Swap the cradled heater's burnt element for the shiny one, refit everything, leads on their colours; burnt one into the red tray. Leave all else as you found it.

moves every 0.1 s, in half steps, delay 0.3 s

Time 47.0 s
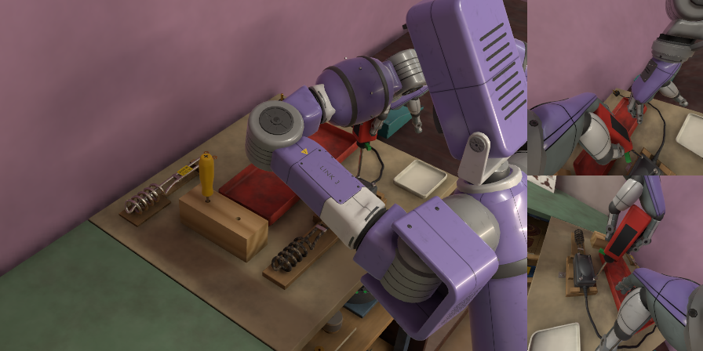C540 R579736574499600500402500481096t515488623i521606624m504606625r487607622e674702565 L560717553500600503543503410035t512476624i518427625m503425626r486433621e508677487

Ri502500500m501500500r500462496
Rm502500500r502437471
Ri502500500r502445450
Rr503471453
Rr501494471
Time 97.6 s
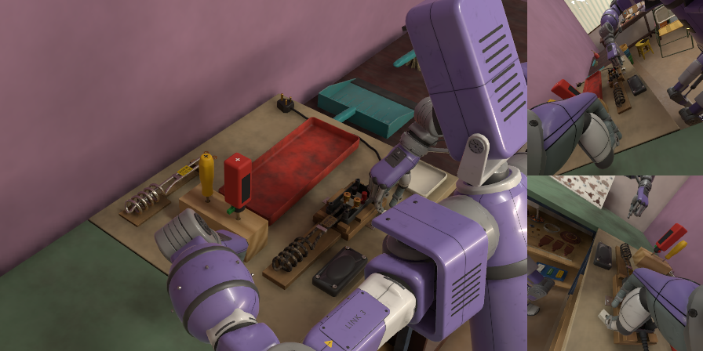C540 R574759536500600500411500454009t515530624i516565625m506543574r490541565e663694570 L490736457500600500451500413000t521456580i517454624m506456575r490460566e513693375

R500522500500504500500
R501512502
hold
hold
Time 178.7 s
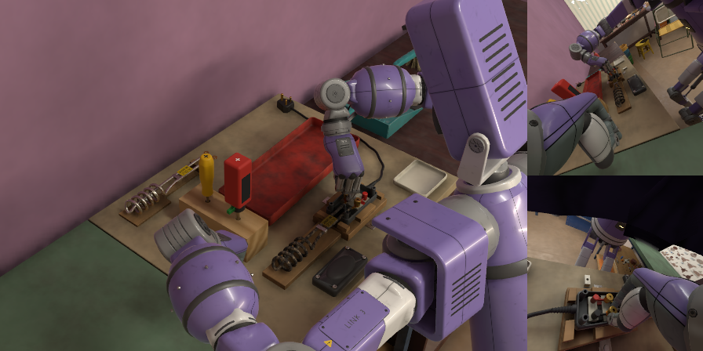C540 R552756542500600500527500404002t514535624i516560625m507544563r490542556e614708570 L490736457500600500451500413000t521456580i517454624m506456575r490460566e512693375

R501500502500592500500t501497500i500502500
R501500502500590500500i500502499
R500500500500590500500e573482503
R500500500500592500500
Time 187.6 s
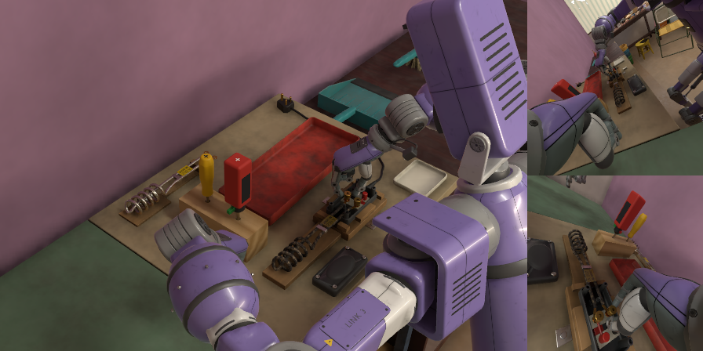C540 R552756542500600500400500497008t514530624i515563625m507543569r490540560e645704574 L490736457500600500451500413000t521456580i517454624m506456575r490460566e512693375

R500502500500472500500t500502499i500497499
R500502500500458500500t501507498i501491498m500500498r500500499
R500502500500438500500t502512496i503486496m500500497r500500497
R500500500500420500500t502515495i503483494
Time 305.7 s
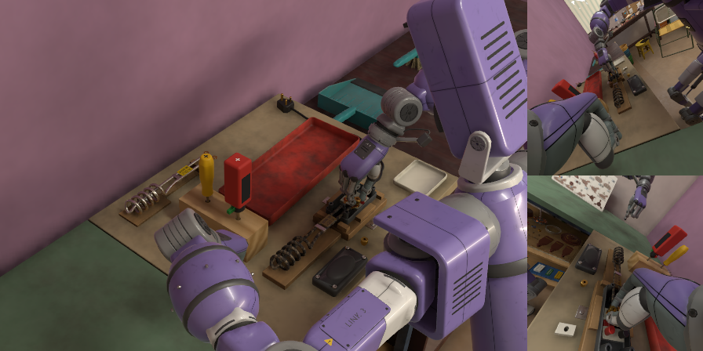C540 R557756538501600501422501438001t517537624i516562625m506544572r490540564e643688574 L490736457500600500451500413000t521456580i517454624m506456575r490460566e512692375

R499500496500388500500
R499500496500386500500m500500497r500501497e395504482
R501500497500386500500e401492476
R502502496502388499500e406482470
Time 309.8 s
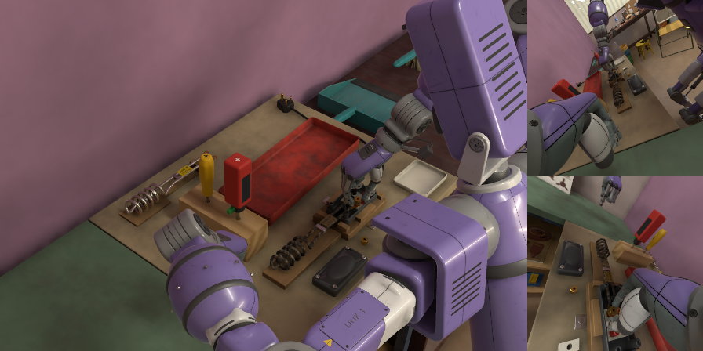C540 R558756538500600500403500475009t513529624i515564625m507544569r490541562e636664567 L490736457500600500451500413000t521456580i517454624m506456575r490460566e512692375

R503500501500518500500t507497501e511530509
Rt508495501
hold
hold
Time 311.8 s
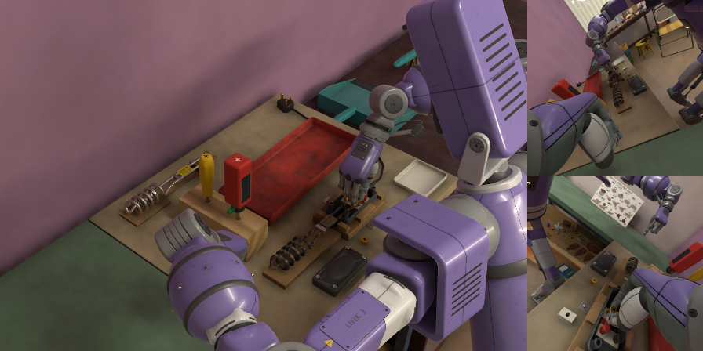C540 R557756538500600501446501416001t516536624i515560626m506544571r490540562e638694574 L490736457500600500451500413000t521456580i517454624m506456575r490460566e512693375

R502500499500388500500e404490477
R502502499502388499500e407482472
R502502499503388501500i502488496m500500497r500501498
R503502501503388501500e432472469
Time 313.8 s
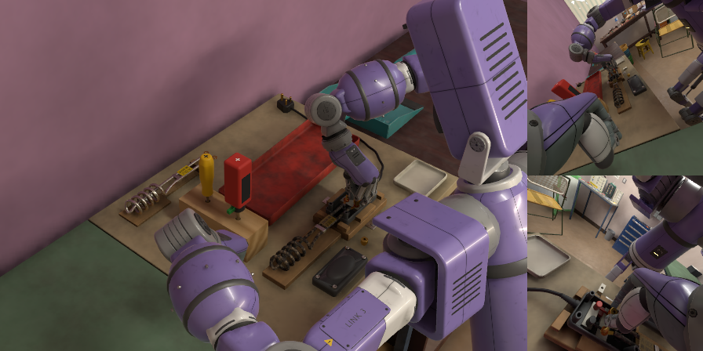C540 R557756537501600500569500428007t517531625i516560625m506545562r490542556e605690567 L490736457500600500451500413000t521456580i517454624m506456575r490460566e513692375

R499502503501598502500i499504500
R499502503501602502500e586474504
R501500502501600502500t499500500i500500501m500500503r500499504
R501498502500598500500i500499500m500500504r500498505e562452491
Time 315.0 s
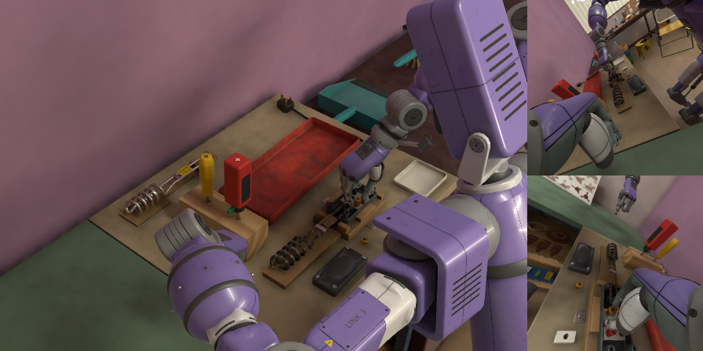C540 R557756538500600500409501459010t517529624i515565625m506545567r490541560e637666568 L490736457500600500451500413000t521456580i517454624m506456575r490460566e512693375

R503500501500530500500m500499501e534562525
R500502500500530500500t505498501e528558522
R500502500500528500500e516550516
R502502499502518499500t506496501
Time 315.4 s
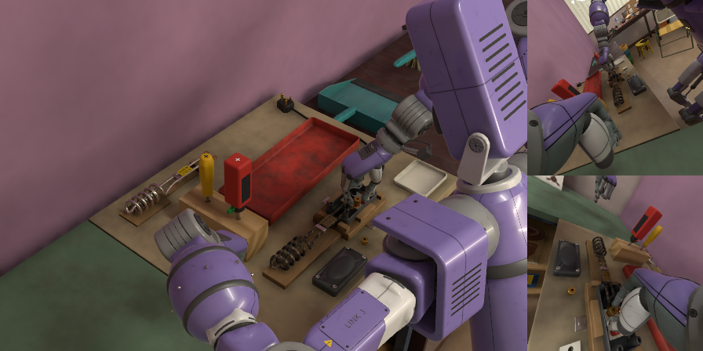C540 R558756538500600500402500481009t513530624i515564625m507544569r490541562e638666568 L490736457500600500451500413000t521456580i517454624m506456575r490460566e512693375

hold
R502502499t507495501
Rt507494501
Rt503501501i500496500m500500505r500499504
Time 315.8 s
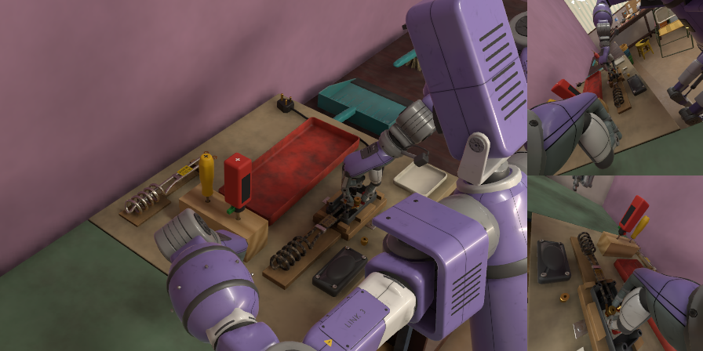C540 R557756538500600500400500499007t513532624i515564625m507544569r490541562e641675571 L490736457500600500451500413000t521456580i517454624m506456575r490460566e512693375

R502500496500498500500t501502501i500495500e504512502
R502500496500494500500t501503501i501495500e507512503
R502502499500490500500t501500500i500498500e507512503
R502502499499484498500t502504499i501493498r500500499e509512503
R502502499499474498500t502509497i502487496m500500497r500500497e512514504
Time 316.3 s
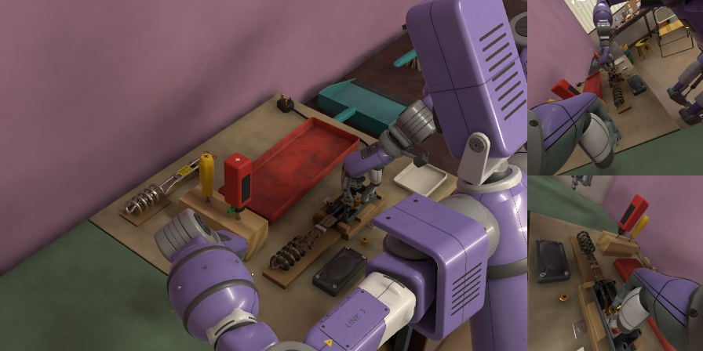C540 R557756538500600501400500499004t514533624i515562626m507543573r490540565e642676571 L490737457500600500451500413000t521456580i517454624m506456575r490460566e512693375

R500500500500462500500t503513496i503484494e509518503
R500500500500450500500t502512496m500500497r500500497e505516504
R502500499500442500500t502513496i503484494m500500497r500500497e502530506
R501500497500436500500m500500497e497548509
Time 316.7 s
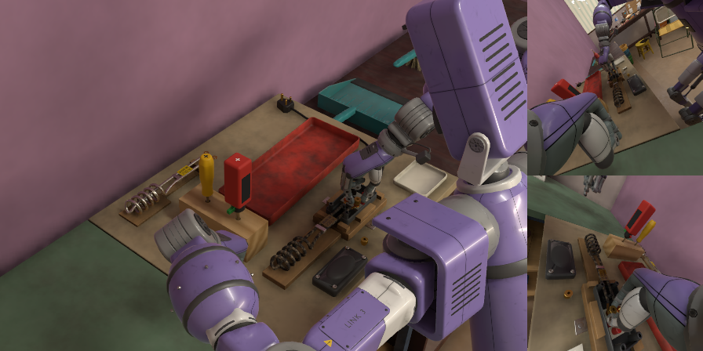C540 R558756538501600500401501486002t514535624i515561626m507544574r490540565e643678572 L490737457500600500451500413000t521456580i517454624m506456575r490460566e512693375

R502500499499426498500i502485495m500500497r500500497e488572511
R502500499499414498500m500500497r500501497
R502500496497402499500
R502500496498392501500i503484495m500500497r500501497
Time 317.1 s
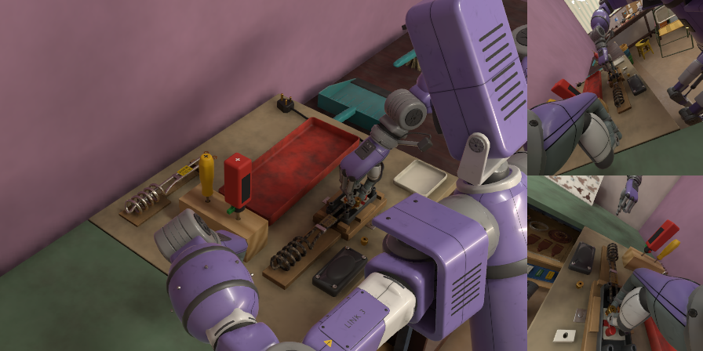C540 R557756538500600501415501448001t514536624i516560625m507544570r490540561e644685573 L490736457500600500451500413000t521456580i517454624m506456575r490460566e512693375

R502500496498390501500e410520496
R502500496499390498500t504512496m500500497r500501498
R503500498502388499500e400504482
R503500498502386499500e403488475
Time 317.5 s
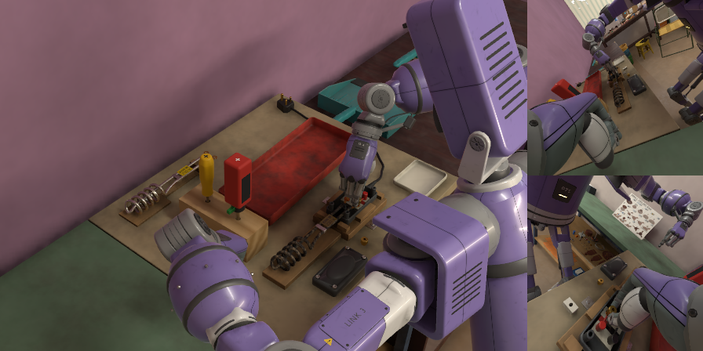C540 R557756538500600501469501405001t513536624i516560626m507544566r490541558e633696574 L490737457500600500451500413000t521456580i517454624m506456575r490460566e512692375

R504502499502388499500t505514495i502486495m500501499r500501499
R506502501502386499500e421488470
R506502501502386499500e431464467
R504500502503388501500t503515495i502489496e439442464
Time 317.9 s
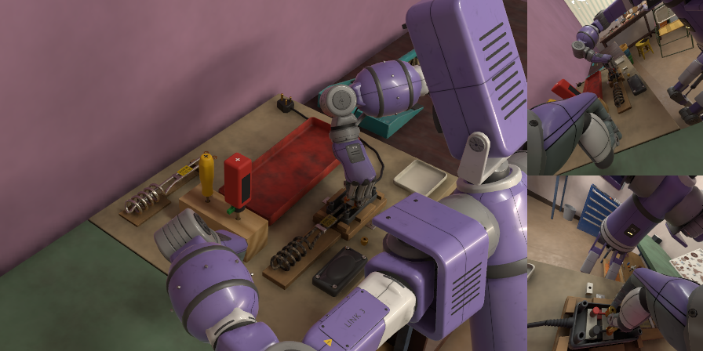C540 R557756537499600500548500413001t514535624i516558625m507544564r490542556e612697570 L490736457500600500451500413000t521456580i517454624m506456575r490460566e512693375

R503500505503404501500e455452470
R503500505502448499500
hold
hold
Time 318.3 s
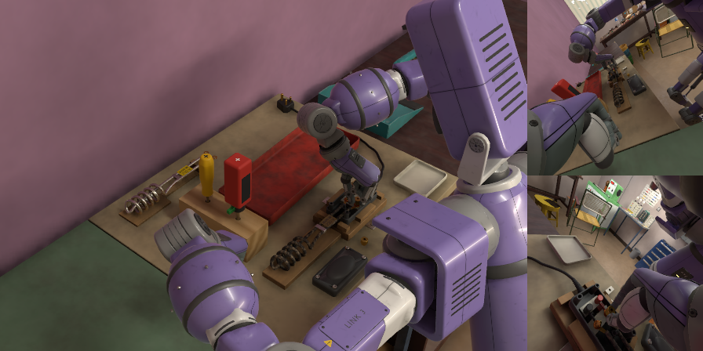C540 R557756536500600499598500478002t515534624i516557625m507545563r490543555e597690563 L490736457500600500451500413000t521456580i517454624m506456575r490460566e512693375

R501500504503502501500
hold
hold
R500500500500500500500
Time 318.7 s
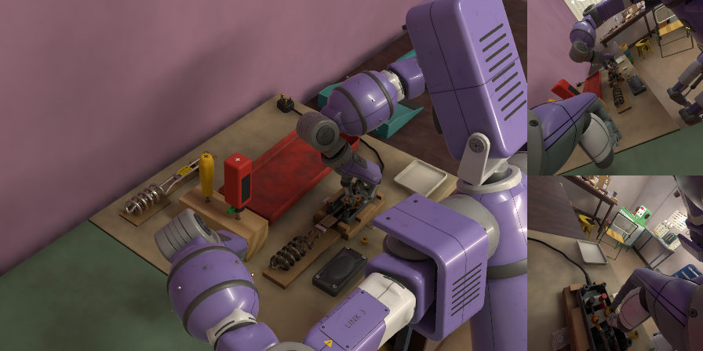C540 R558756537501600499600500502002t514534624i517557625m507545563r490543555e595687561 L490736457500600500451500413000t521456580i517454624m506456575r490460566e512693375

hold
hold
hold
R500500500500500500500
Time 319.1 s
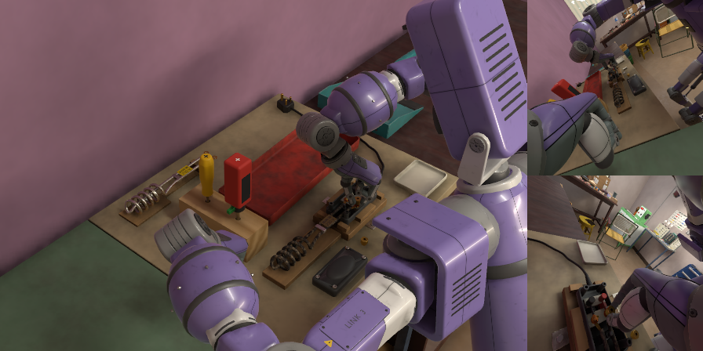C540 R558756536501600500600499502001t515535624i517557625m507545563r490543555e595687561 L490736457500600500451500413000t521456580i517454624m506456575r490460566e512693375

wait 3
R501500502501518502500t503512496i501491497
R501500504501538502500t501505499i500497499
R501500504500564500500t500499500i500501500e522508514
R499500503500588500500t501499500i500501500
R499502503500600500500t502499500i500502500e547508526
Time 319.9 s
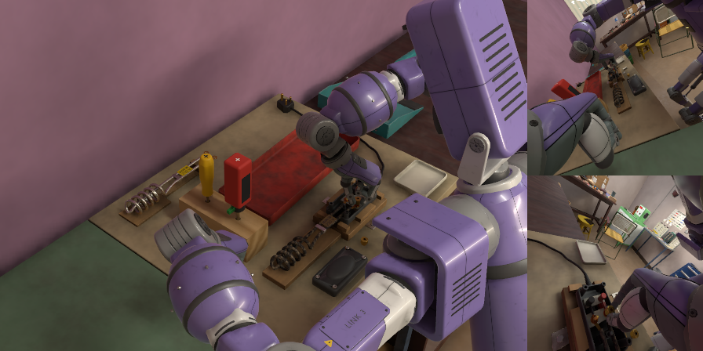C540 R558756536500600500600500497001t515535624i517557625m507545563r490543555e595688562 L490736457500600500451500413000t521456580i517454624m506456575r490460566e512693375

R499502503500602500500t502499500i499503500
R498500501500604500500t501498499i499506500e568504528
R497500499500600500500t501498499i499506500e573498525
R498502501500600500500i500504500e581492522
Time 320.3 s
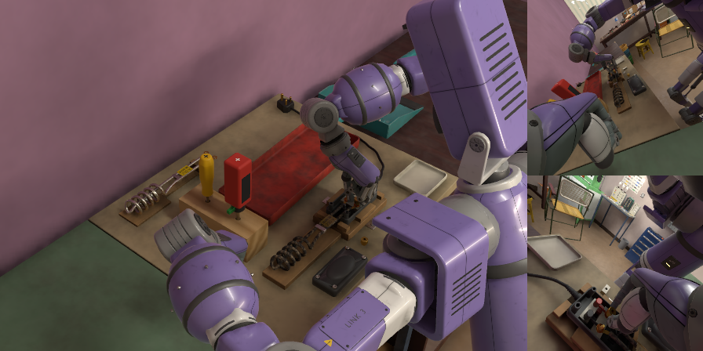C540 R557756537500600500582500443005t513531624i517558625m507545563r490543555e602689566 L490737457500600500451500413000t521456580i517454624m506456575r490460566e512693375

R499500503498602501500t501499500m500499503r500499503
R499500503498602501500i499502501m500499504e591486515
R501500502500600500500r500499503
R501500502501600502500m500500503r500499503e577468498
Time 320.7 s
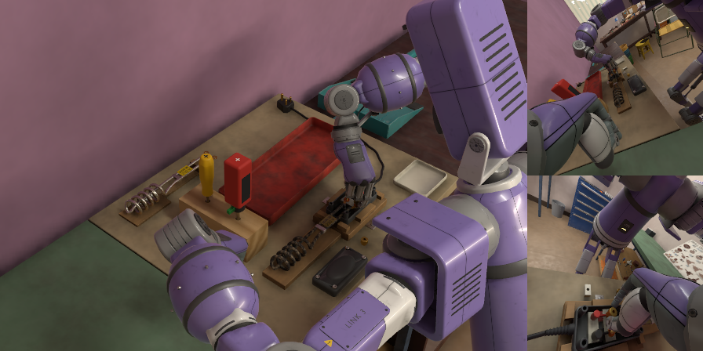C540 R557756537501600501521501402009t514529624i516563624m507545563r490543555e617689571 L490737457500600500451500413000t521456580i517454624m506456575r490460566e512693375

R501498502501596502500r500499504
R501498502498580501500t500500501i500499500m500500502r500499504e537444487
R502500499498560501500m499500502
R502502499500550500500t502498501
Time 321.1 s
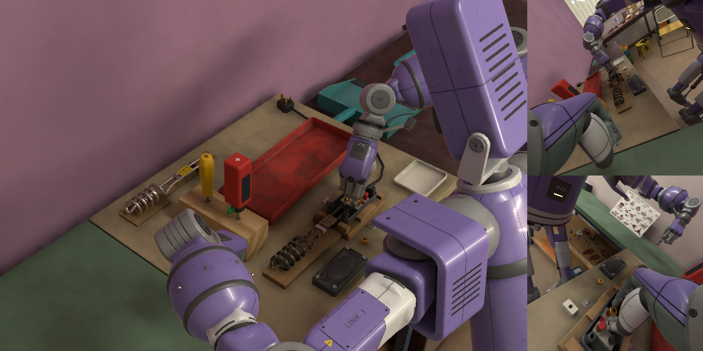C540 R557756538501600501448501415010t515529624i515565625m507544567r490542559e635684573 L490736457500600500451500413000t521456580i517454624m506456575r490460566e512693375

R500502500502548499500t501497501m500500502
R501500502502544499500e461412461
R503500498500534500500t500499500m500500502
R503500498498530501500m500500502r500500502
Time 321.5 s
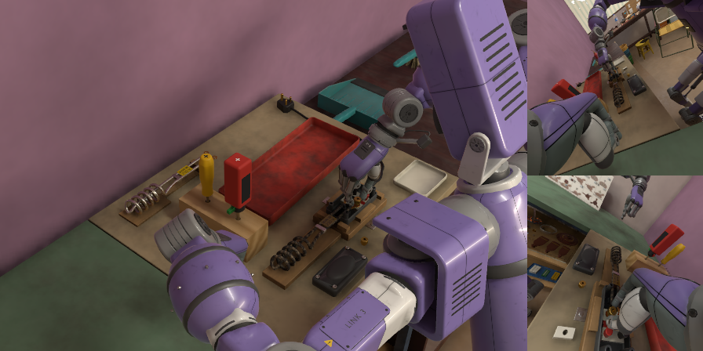C540 R557756538500600500413500450008t515531624i515565626m506544569r490541563e639672570 L490736457500600500451500413000t521456580i517454624m506456575r490460566e512693375

R500500500500532500500t502500500e540560530
R501500502500532500500e537568528
R500500500500532500500t504498500e528560522
R500500500500526500500
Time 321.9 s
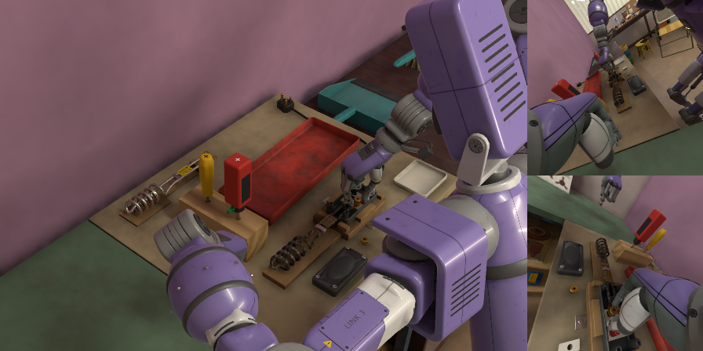C540 R558756538500600500403500476009t512530624i515564626m507543571r490541563e636663566 L490737457500600500451500413000t521456580i517454624m506456575r490460566e512693375

R501500502500514500500t505497501
Rt502499501m500500501
Rt499500500
R500502500r500500501
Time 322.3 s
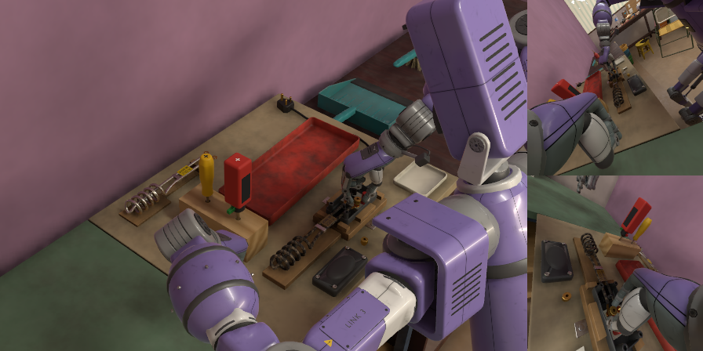C540 R558756538500600500400500497009t515530624i515564626m507543572r490541565e641674571 L490736457500600500451500413000t521456580i517454624m506456575r490460566e512693375

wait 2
Rt499504500i500495500m499500501e504508502
R498500501500498500500e505514504
R499500503500492500500i500494500e507512503
R501502502500486500500t500504500i500500499m500500501e508508502
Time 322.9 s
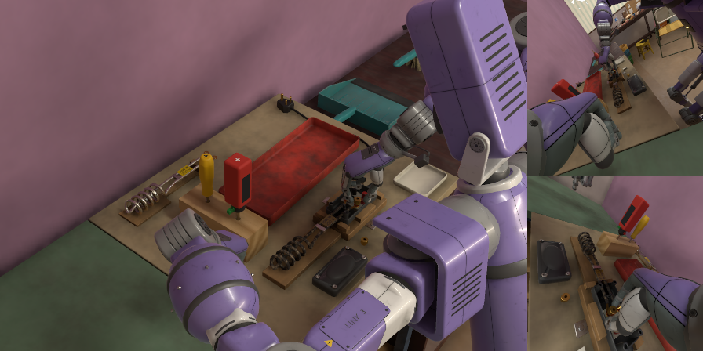C540 R558756538500600500400500499010t516529624i515564626m507543573r490541566e642675571 L490736457500600500451500413000t521456580i517454624m506456575r490460566e512693375

R500502500500476500500t500504500e508510502
R500502500500464500500e509516503
R500502500500450500500t500504500e508516504
R499502503500444500500t500502499i501496499m500500499e502528506
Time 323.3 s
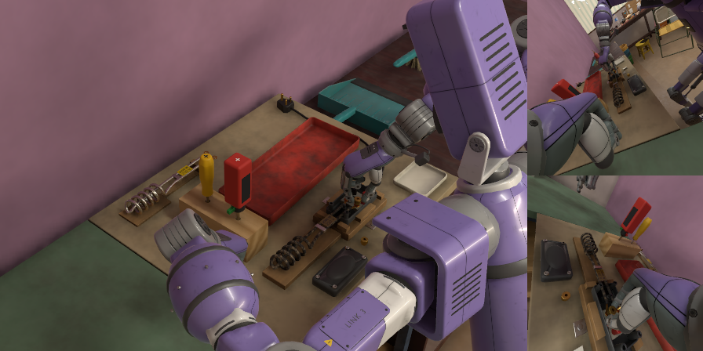C540 R558756538500600500400500493005t515533624i515562626m506543574r490541566e643677571 L490737457500600500451500413000t521456580i517454624m506456575r490460566e512693375

R497500502500440500500t500507498i501490498m500500497r500500498e500548510
R497500499500430500500t501512496i502486496r500500497e489568512
R499500498498416501500t501513496m500500497
R499498498498406501500t500514495i502487495m500500497r500500497
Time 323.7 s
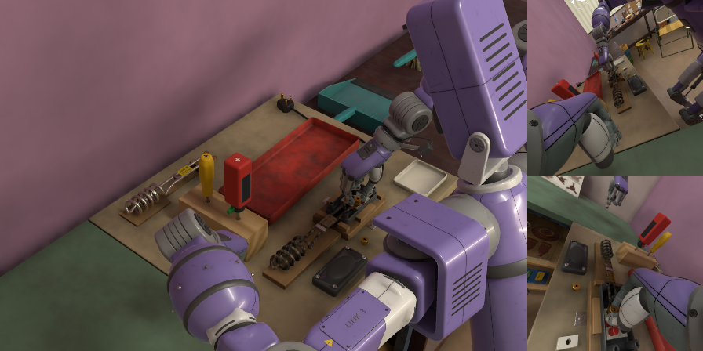C540 R558756538501600501408501461003t516535625i515563625m506544575r490541566e644681572 L490736457500600500451500413000t521456580i517454624m506456575r490460566e513693375

R499498498498394501500m500500497r500500497
R499500496500390500500t501514495m500500497
R499500496500386500500i502487496m500500497r500501497e400512489
R501500497500390500500
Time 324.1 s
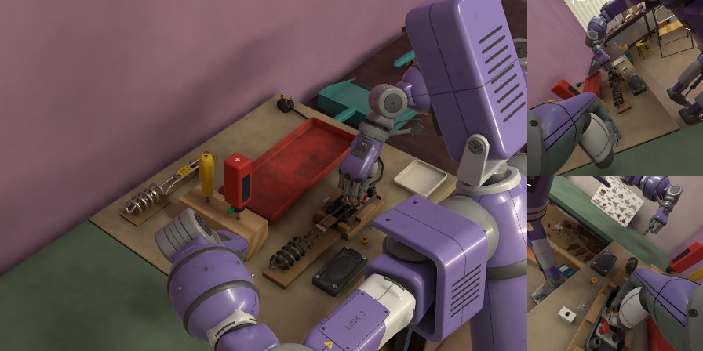C540 R557756538501600500446501416002t516536624i516561625m506544571r490541562e638694574 L490736457500600500451500413000t521456580i517454624m506456575r490460566e512694375

R501500497500388500500m500500497r500501497e404490477
R502502496503388501500e409484473
R503500498503386501500m500500497r500501498e418480469
R503500498503386501500e428470467
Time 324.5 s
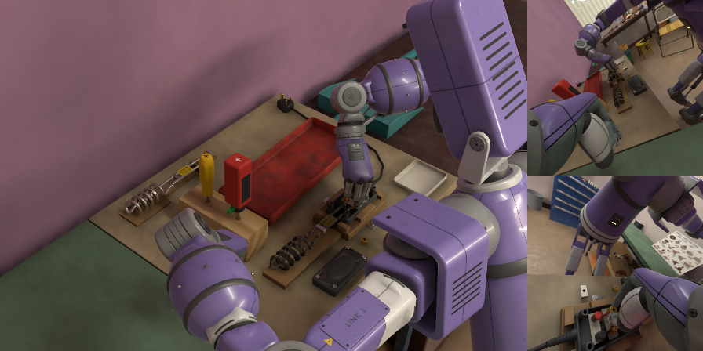C540 R557756538500600500525500403002t515535624i516560625m506544567r490542559e618698572 L490736457500600500451500413000t521456580i517454624m506456575r490460566e512692375

R503500498503386501500e436448464
R504500499503400501500i502489496m500501498r500501499e455450470
R504500502502440499500
R504500502503476501500
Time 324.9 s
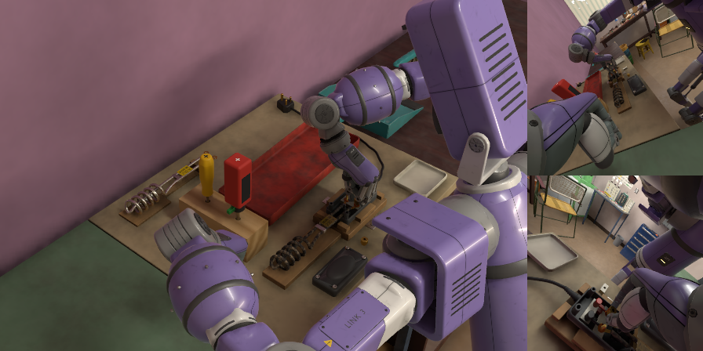C540 R557756537500600499589500454002t516534624i516559625m506544564r490543556e601694566 L490736457500600500451500413000t521456580i517454624m506456575r490460566e512693375

R504498502503496501500
hold
R501494502
R501492502
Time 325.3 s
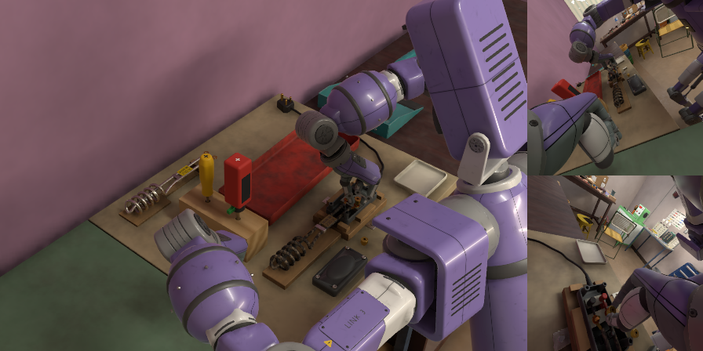C540 R557756537500600499600500500003t516534624i516559625m506545562r490544556e595688561 L490736457500600500451500413000t521456580i517454624m506456575r490460566e512693375

hold
hold
hold
R501502502
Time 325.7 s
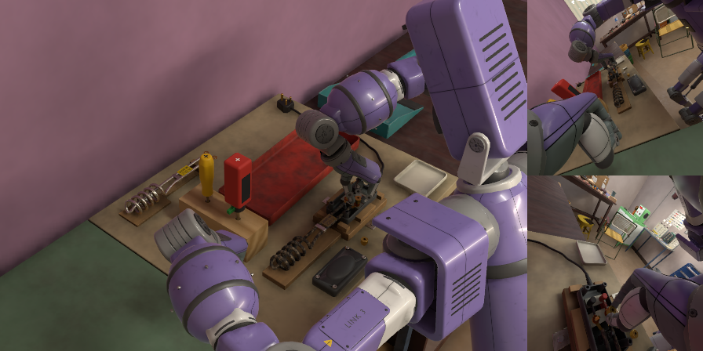C540 R557755537501600499600499500003t516534624i516559625m506545562r490544555e595687561 L490736457500600500451500413000t521456580i517454624m506456575r490460566e512693375

R503504501
R503506501
hold
hold
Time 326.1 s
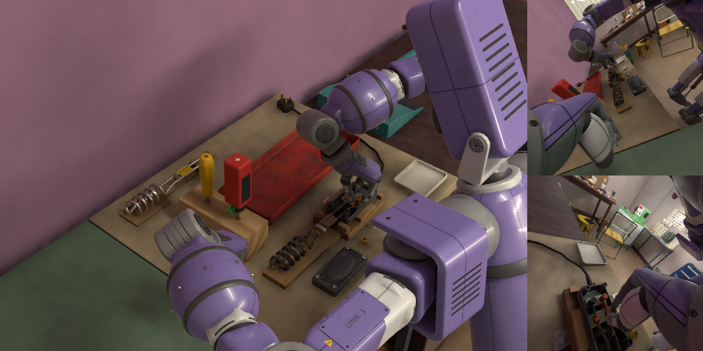C540 R557755537500600500600500500003t516534624i516559625m506545562r490544555e595687562 L490736457500600500451500413000t521456580i517454624m506456575r490460566e512693375

hold
R501500502502516499500t501508498i501495499
R501500502502536499500t500501500i500499500e512500506
R500500500500562500500t500499500i500501500
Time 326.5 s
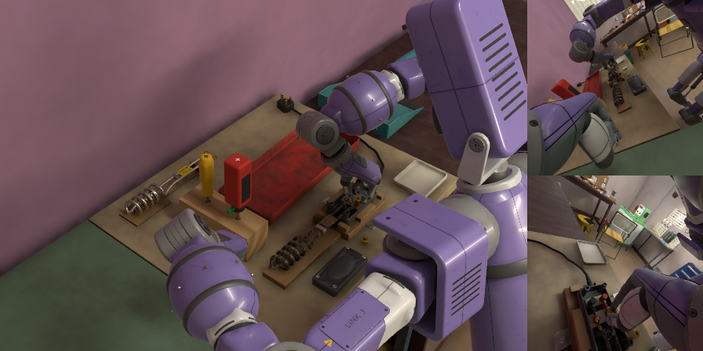C540 R557756537500600500600500500003t516534624i516559625m506545562r490544555e595688562 L490736457500600500451500413000t521456580i517454624m506456575r490460566e512693375

R500500500500586500500t501499500i500502500e536508521
R499502503500600500500t501498500i500502500
R499500503500602500500t501498500i499503500e561502528
R499500503500600500500
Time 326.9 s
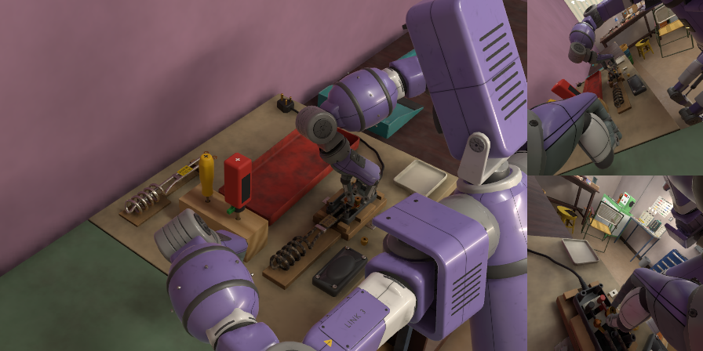C540 R557756537500600500597500475005t515533625i516560625m506545562r490544555e597688563 L490736457500600500451500413000t521456580i517454624m506456575r490460566e512693375

R498500501500600500500m500500501e579494526
R499500503500600500500t500499500m500500502r500498504
R499500503500602500500m500497504r500498506e589490519
R501500502500598500500i500501500m500500505r500497506
